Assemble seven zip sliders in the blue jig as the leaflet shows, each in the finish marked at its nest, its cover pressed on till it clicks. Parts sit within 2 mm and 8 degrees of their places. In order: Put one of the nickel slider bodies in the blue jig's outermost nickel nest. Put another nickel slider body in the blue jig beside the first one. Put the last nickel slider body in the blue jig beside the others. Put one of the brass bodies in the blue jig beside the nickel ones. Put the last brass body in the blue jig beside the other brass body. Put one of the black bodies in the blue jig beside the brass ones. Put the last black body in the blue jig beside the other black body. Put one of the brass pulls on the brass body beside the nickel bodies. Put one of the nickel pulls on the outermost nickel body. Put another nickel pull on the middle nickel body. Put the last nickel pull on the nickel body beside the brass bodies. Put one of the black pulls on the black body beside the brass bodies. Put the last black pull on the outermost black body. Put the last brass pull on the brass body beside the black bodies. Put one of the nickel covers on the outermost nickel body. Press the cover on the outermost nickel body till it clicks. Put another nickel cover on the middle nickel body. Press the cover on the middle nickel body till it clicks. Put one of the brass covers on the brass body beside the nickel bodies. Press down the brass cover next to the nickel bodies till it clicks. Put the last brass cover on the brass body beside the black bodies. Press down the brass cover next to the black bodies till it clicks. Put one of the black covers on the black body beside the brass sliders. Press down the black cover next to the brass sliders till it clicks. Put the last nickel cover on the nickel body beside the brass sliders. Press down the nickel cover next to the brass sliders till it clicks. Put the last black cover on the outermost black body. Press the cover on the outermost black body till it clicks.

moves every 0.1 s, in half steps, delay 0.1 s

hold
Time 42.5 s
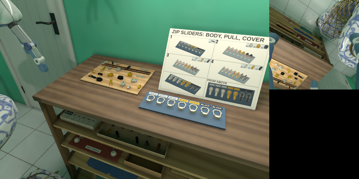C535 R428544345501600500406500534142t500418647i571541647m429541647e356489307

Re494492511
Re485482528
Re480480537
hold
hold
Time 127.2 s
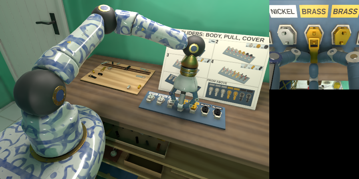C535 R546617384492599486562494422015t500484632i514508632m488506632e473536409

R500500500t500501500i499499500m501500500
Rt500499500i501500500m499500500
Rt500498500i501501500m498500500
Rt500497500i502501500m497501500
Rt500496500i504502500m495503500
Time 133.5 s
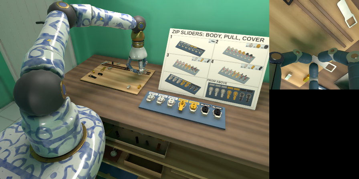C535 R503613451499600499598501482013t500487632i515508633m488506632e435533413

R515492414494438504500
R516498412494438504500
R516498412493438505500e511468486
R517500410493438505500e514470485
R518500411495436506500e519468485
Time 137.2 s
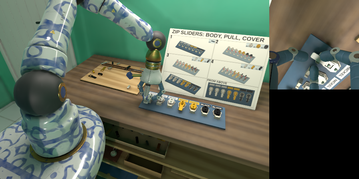C535 R513616397491599487532516593026t500479633i518511633m482511633e451511402

R469474545501508498500t500499500
R454484569502512496500
R445492582502516496500
R441498589501518498500e446518512
R441500589502516496500
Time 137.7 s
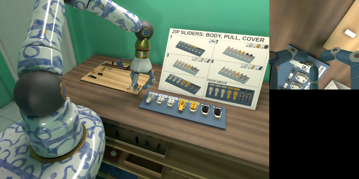C535 R500611417492599488544514589028t500478633i519511633m481511633e436512403

R441502589502516496500
R440500587504516497500
R441500589504516497500e463526509
R441500589504518497500e465532512
R441502589504518497500e472528508
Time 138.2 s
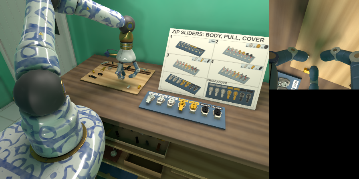C535 R485611439494599490556511582028t500478633i519511633m481511633e427517404

R441500589505516498500e478528509
R443500590505516498500e481532511
R443502590504516495500e487534514
R443502590504516495500e493536514
R441500589505516498500e499540515
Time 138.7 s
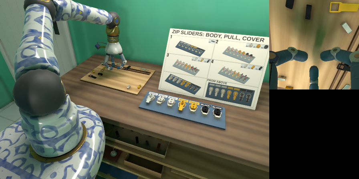C535 R466611467496600494570507571028t500478633i519511633m481511633e420528409

R443500590507516499500
R443500590506516496500
R447500583505516498500
R455500576507516499500
R466500561507514499500
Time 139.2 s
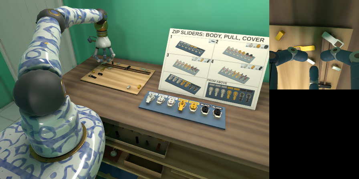C535 R452611488498600497580503560028t500478633i519511633m481511633e424539413

R475502543505510498500
R488500521
R499500506
hold
hold
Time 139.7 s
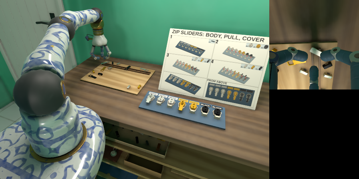C535 R447611495499600499583501555028t500478633i519511633m481511633e431545416

hold
hold
R500512500
R498528499
R498534499
R501532498
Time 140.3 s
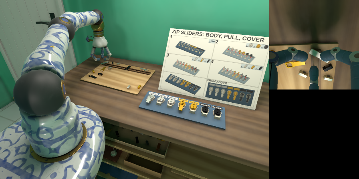C535 R447616495499600499583501555028t500478633i519511633m481511633e430547416

R501526498
R500518500
hold
hold
Rt500503500i497498499m502499500
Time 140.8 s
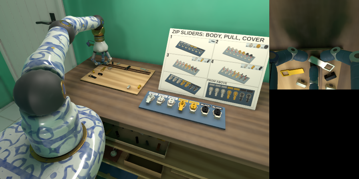C535 R447620495499600499583501555027t500478633i519511633m481510632e430549416

Rt500505500i495497499m504498500
Rt500505500
Rt500504500i500500499m504498500
Rt500504500m504498500
Rt500504500i501502500m504498501
R500500500t500504500m504498500
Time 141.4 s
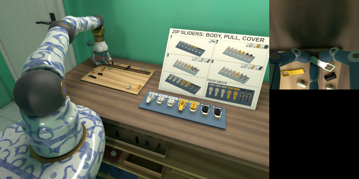C535 R447621495499600499583501556018t500485633i517509632m486508632e430549416

Rt500499500m504498500
Rm504498500
Rm504498500
Rt500501500i499500500m501500500
Rt500503498i496498498m502499498
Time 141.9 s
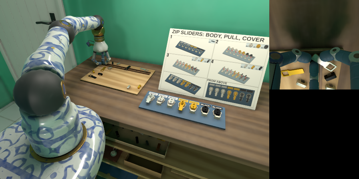C535 R447620495499600500583501555015t500485633i518510633m491505632e430549416

hold
hold
Rt500502499
Ri497499499
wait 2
R500492500
R501480498
R507466490500498500500e486478493
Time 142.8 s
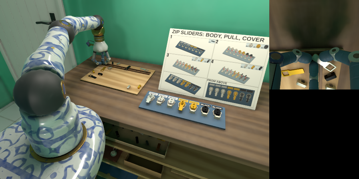C535 R447619495499600499583501555012t500487632i517509632m491504632e429548416

R518458477500496500500e474466490
R536464453500492500500
R551476431497486501500
R559488420496484500500
R561496419496484500500
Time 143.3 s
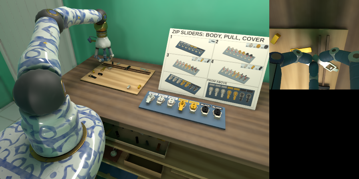C535 R454611485499600500579501561012t500487632i517509632m491504632e422537412

R560498416496484500500e490464484
R560500416496484500500e497470488
R561500419495484502500e506470487
R561498419495484502500
R561500419496484500500
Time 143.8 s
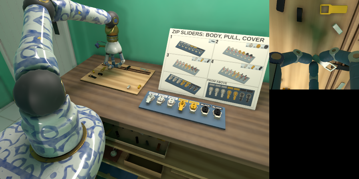C535 R473611461497600497568504573012t500487632i517509632m491504632e421523406

R561500419496484500500
R563500419496484500500e525478494
R563500419495484502500e528482498
R561498419495484502500e533480496
R561500419497484501500e536480495
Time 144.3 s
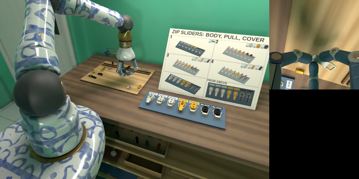C535 R490611438496600494555507583012t500487632i517509632m491504632e429516404

R561500419497484501500
R561500420495484502500
R561500420496484503500
R561498420497484501500e549488495
R561498420497484501500e548494497
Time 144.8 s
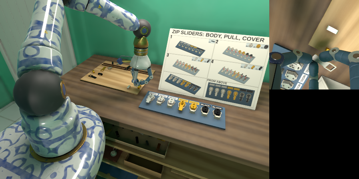C535 R508611416495600492542509590012t500487632i517509632m491504632e442511402

R560502422496484503500e554496495
R555504427496484503500e554496493
R549504435497484501500e548498492
R538506449497486501500e538500494
R526508464497490501500e528504498
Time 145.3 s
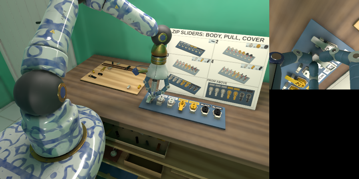C535 R523612396495599489527512596012t500487632i517509632m491504632e456510400

R513506482
hold
hold
R500506500497500492500
R501514498494500486500
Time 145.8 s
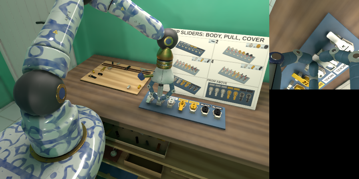C535 R525613393495599488524513596012t500487632i517509632m491504632e457511401

R498516499494500490500
R500514500497500496500
R500512500499500497500
R500508500
hold
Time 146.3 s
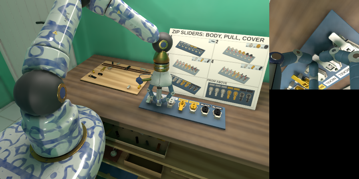C535 R526617392502599485525514596012t500487632i517509632m491504632e455513403

Rm502500499
Ri499500500m501500500
Rt500499500i501500500m499500500
Rt500498500i501501500m499501500
Rt500497500i502501500m498501500
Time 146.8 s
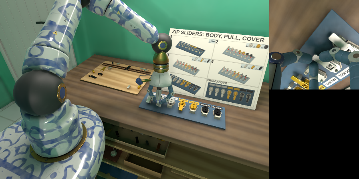C535 R526617392502599485525514596013t500487632i517509633m491504632e455513403

Rt500497500i503502500m497502500
Rt500494500i504503500m493505500
Ri503502500m493505500
Ri500501500
Rt500499501i498499500
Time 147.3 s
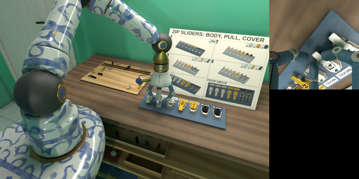C535 R526617392502599485525514596025t500481632i521512633m485509632e455513403

Ri497498500
hold
hold
R500488500
R498476504500498500500t500497500i502501500m497502500
